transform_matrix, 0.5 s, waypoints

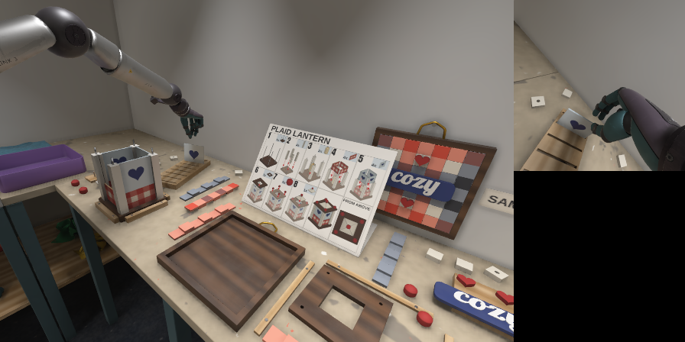R 799 274 162, 14 9 -99, 89 43 16, 12, tips 15 34 125, 23 60 125, 6 60 125, -10 40 66, -21 39 60. Base. Camera 239 -646 466, 67 62 -41, 69 -72 4
matrix: -0.436 0.889 0.136 0.799 0.900 0.428 0.086 0.274 0.018 0.160 -0.987 0.162; gripper: 0.012; thumb: 0.015 0.034 0.125; index: 0.023 0.060 0.125; middle: 0.006 0.060 0.125; ring: -0.010 0.040 0.066; little: -0.021 0.039 0.060
base: 0.000 0.000 0.000

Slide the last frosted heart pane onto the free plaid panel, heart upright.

matrix: -0.427 0.885 0.184 0.808 0.904 0.418 0.086 0.288 -0.001 0.203 -0.979 0.172; little: -0.021 0.039 0.059
